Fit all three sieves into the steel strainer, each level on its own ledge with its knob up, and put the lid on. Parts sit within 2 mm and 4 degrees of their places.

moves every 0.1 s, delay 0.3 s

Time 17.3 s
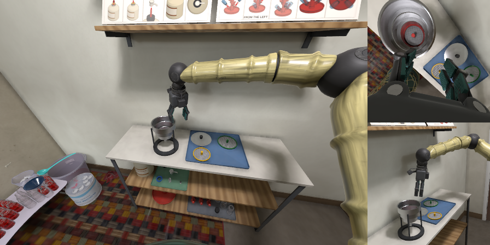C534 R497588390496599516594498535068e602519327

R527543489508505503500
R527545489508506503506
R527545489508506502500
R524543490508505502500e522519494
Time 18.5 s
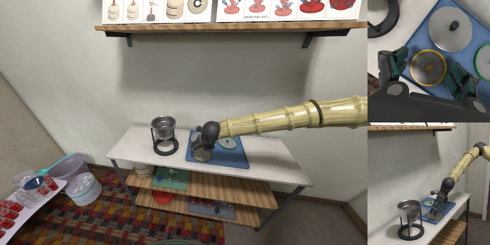C534 R528635379492589545598500517095e635537315

hold
hold
R501505502500500500470
R503508504500501500460
R503508504500501501460
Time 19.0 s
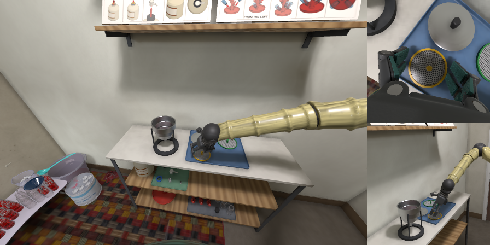C534 R528637379493589545598500517095e635538316

R502506502500500501460
R501503501500500500478
hold
R499501500
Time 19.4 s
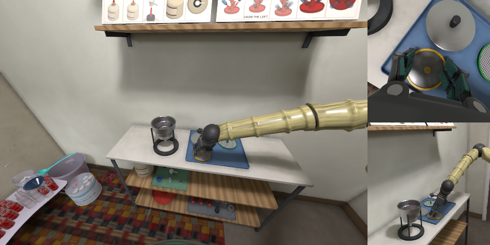C534 R529640380492589545599500516057e636540316

R499501499500500500464
hold
hold
hold
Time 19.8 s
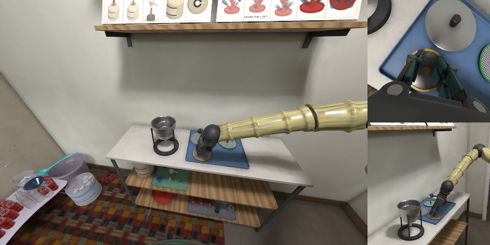C534 R530640381492589544599500516036e636540316

R500500500
R500495500
R500489500
R499480500
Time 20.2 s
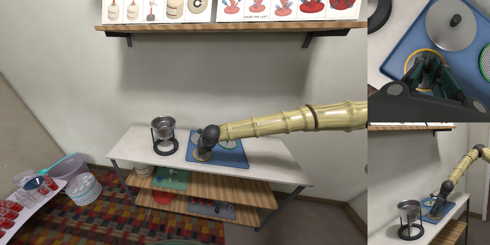C534 R530640381492589544599500516012e636540316

R498471500e501485492
R494461502500499500500e499481491
R490455503500497500500e496478491
R484454505500496499500e492476494
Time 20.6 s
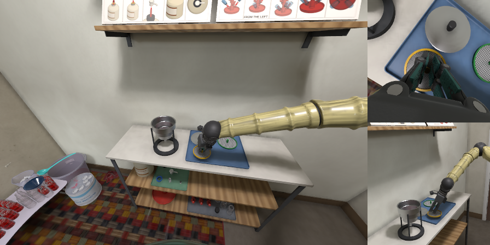C534 R529633381492589545599500517012e636537315

R480453507500496500500e488478497
R478453507500496500500e487479498
R478453507500495500500
R476455507500495500500
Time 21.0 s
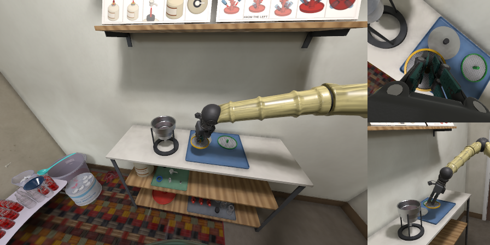C534 R524613383491589544598500521012e634528311

R474458509500495500500
R468468511500495500500
R463478512501495501500
R456488514501495501500
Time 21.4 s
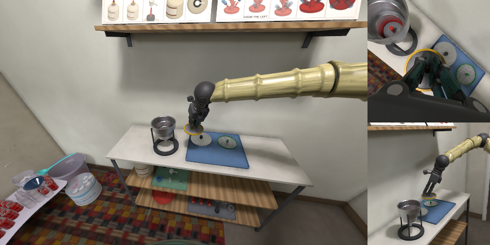C534 R514592386488589543596500528012e628519311

R452496516500495500500
R449500517500495500500e458504526
R451501516501495500500e460506523
R459503513501496501500
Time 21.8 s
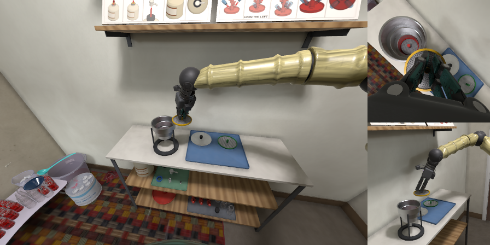C534 R496583392484589542594500535012e615514317

R467504510501497501500
R479506507
R489509503
R496509501
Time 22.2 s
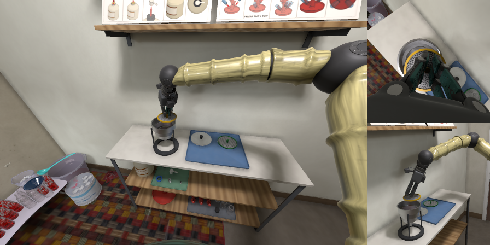C534 R475584399481590541591500542012e594516328

R499509500500499500500
R500509500
R500508500
R500505500
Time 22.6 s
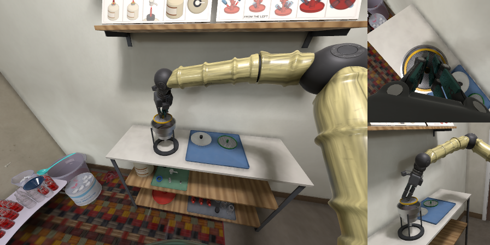C534 R472587400481589541591500542012e591518330

R500503500
hold
hold
hold
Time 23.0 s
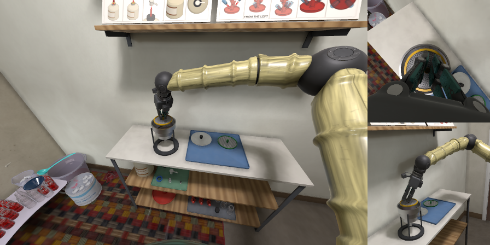C534 R472589400481589541590500543012e591519331

R501505499
R501511499
R501517500
R500521500
R500520500
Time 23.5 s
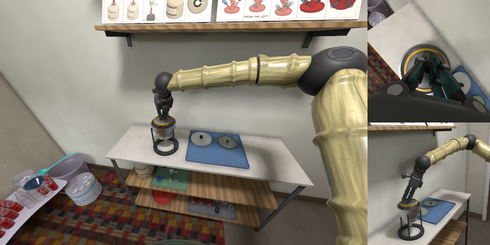C534 R472590400481589541590500543012e592519331

R500515499
R500511500
R500510500
R500511500
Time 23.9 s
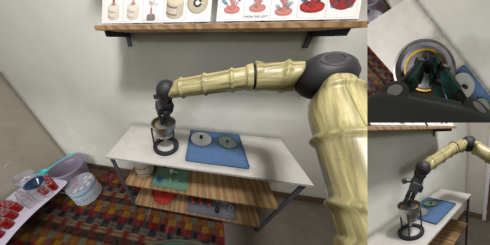C534 R472598400481589540590500543012e591522332

R500513500
R500514499
R500513499
R500510500
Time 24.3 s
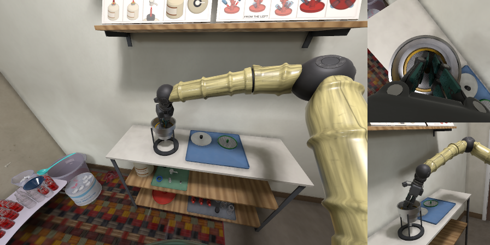C534 R472603400481589541590500543012e591524333

R500507500
hold
R500503499500500500516
hold
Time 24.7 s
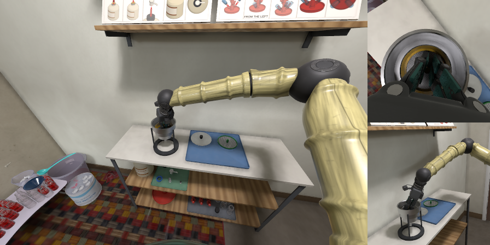C534 R472608400481589541590500543012e591526334

hold
hold
hold
hold
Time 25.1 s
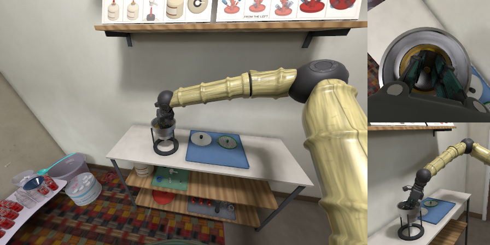C534 R472609400481589540590500543029e591526335

R500495500
R500488500
R500478500
R501470500500500500508
R506465500500501500500
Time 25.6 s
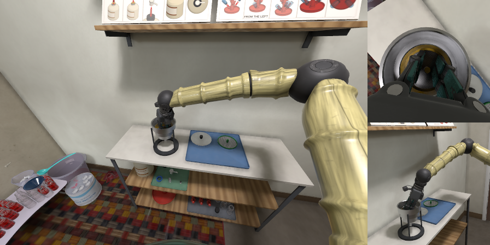C534 R472607400481589541590500543029e591525334

R513466500500502500514
R524474501500504500500
R536484501501505500507
R545493501501506500500e535498484
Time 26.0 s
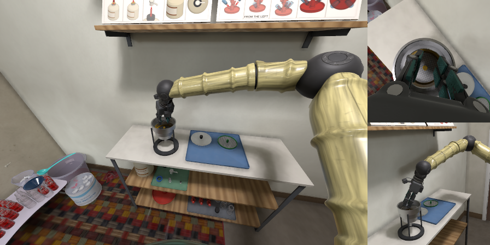C534 R474595400481589541591500542037e593520331

R551498501500507500507
R551504502500508500500
R550509501500508500506
R549516501500508499500
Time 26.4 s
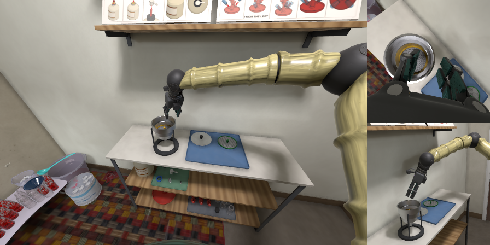C534 R488587400484589543593500536052e604517325

R548522502500508499507
R547526501500508500500
R546526501501508500506e530514487
R546526501501507500500
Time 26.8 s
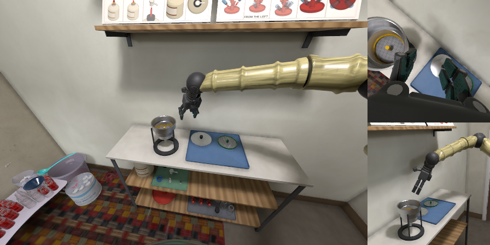C534 R511590401489589545597500524066e619518317

R546527501500507499506
R546527501500508499500
R546526501500508500507
R547527501500508500500
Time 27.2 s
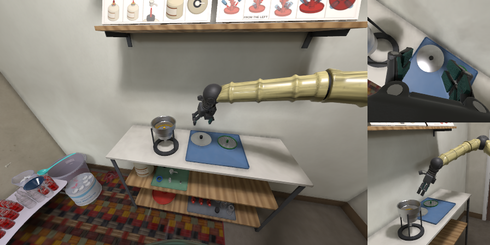C534 R532602401494588547599500513079e633524311

R547527501501508500500
R544527501501507499500e522518486
R540527502500507499500
R533529503500505500500
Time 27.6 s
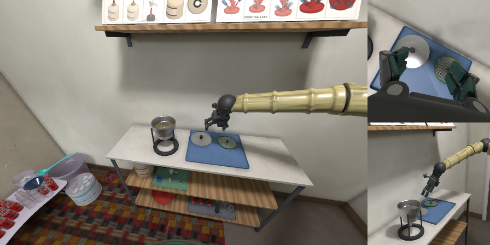C534 R553613402499588547600500501093e644530304

R525529504501504500503
R517528504500502499503
R509525504
R504518503500500500500
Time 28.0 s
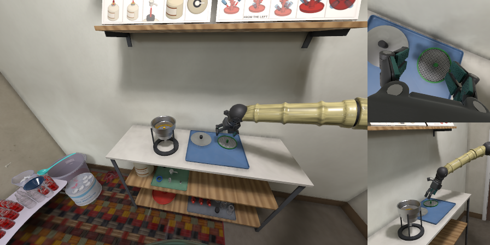C534 R570625402504588548600500491093e652538299

R502511502
R501505501
hold
hold
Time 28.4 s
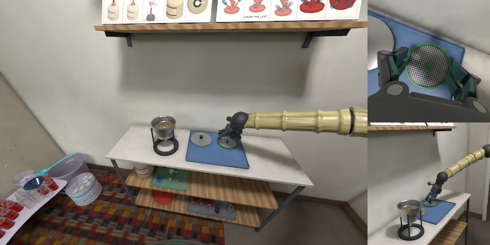C534 R576636404505588548599500490096e654543299

hold
hold
hold
R499500500
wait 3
R501504503500501500469
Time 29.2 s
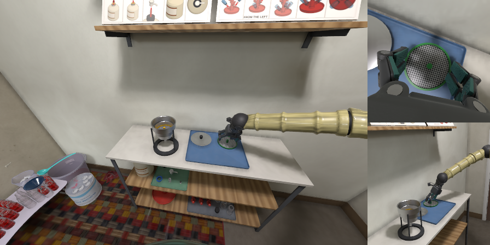C534 R576637404505588548599500489096e653544300

R503508506501501500460
R503509506501500500460
R502506503500500500460
R501503501
R500502500500500500460
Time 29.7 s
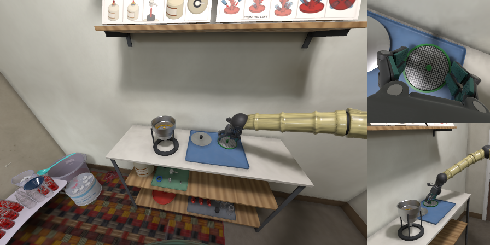C534 R577638406505587548599500489096e653545301

R500501500500500500460
R500501500500500500460
R499501500500500500460
hold
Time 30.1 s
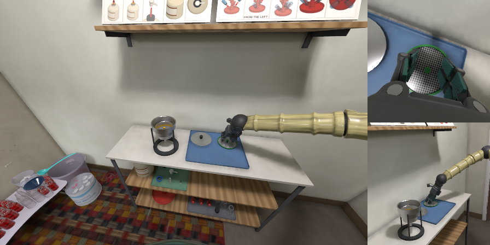C534 R577640407505587548599500489052e653545301

R499500500
R500496500
R500490500
R499481499
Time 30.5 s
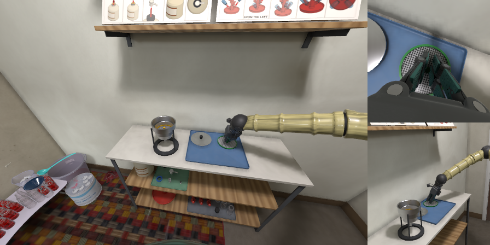C534 R577640407505587548599500489013e653545301

R496473499
R489467499500498499500
R481466499500497499500e494486500
R472466498500496500500e490486504
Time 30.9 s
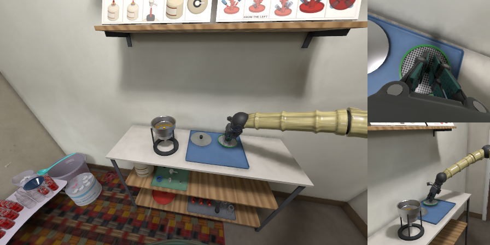C534 R577635407505587548599501489013e653543300

R464469498500494500500
R460471497500493500500
R457472497500493500500
R456472497500493500500
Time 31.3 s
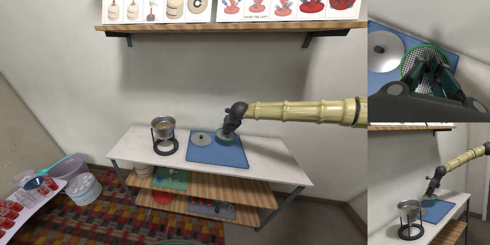C534 R567619406503587549600500494013e648534301

R456472497500493501500
R456472497500493501500
R457472497500493500500
R457472496500493500500
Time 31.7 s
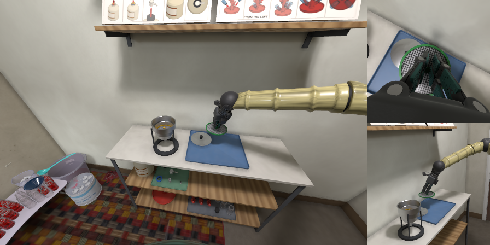C534 R551607405499587549600499503013e642528304

R457473496500493500500e478489511
R456475497500493500500
R455479497500492500500
R452484497500493501500
